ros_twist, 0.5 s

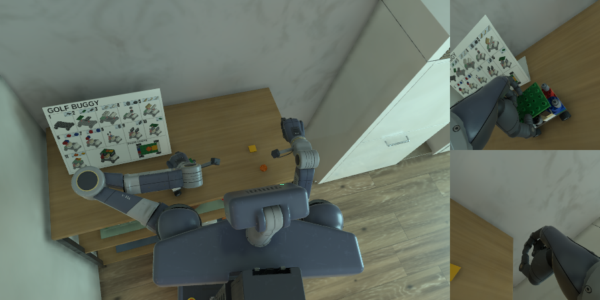R 521 -208 151, 50 0 -87, 86 9 50, 0, tips 17 40 105, 20 51 107, 7 44 67, -10 42 60, -22 40 55. L 359 202 114, 0 -1 -100, -92 -40 0, 29, tips 16 -18 107, 16 -79 107, 6 -45 63, -10 -42 56, -22 -42 51. Base. Camera -163 173 1268, 46 -11 -88, -6 -99 9

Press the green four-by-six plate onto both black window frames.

right_twist: {linear: {x: -0.001, y: 0.000, z: 0.000}, angular: {x: 0.00, y: 0.00, z: 0.00}}
right_gripper: {position: 0.000}
right_thumb: {thumb_x: 0.000, thumb_y: 0.000, thumb_z: 0.000}
right_index: {index_x: 0.000, index_y: 0.000, index_z: 0.000}
right_middle: {middle_x: 0.000, middle_y: 0.000, middle_z: 0.000}
right_ring: {ring_x: 0.000, ring_y: 0.000, ring_z: 0.000}
right_little: {little_x: 0.000, little_y: 0.000, little_z: 0.000}
left_twist: {linear: {x: 0.001, y: -0.002, z: 0.008}, angular: {x: 0.09, y: 0.05, z: -0.02}}
left_gripper: {position: 0.015}
left_thumb: {thumb_x: 0.000, thumb_y: 0.000, thumb_z: 0.000}
left_index: {index_x: 0.000, index_y: 0.000, index_z: 0.000}
left_middle: {middle_x: 0.000, middle_y: 0.000, middle_z: 0.000}
left_ring: {ring_x: 0.000, ring_y: 0.000, ring_z: 0.000}
left_little: {little_x: 0.000, little_y: 0.000, little_z: 0.000}
cmd_vel: {linear: {x: 0.000, y: 0.000}, angular: {z: 0.000}}
